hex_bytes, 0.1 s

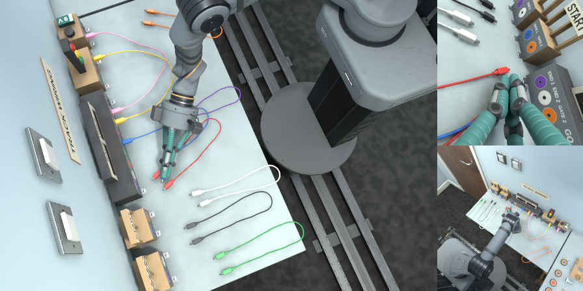R -148 1051 209, -24 46 -85, -12 -89 -45, 2. Base. Camera 1078, 0 96 26, 100 0 0

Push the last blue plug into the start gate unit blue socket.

8307ED7D2800800800FFC800800800
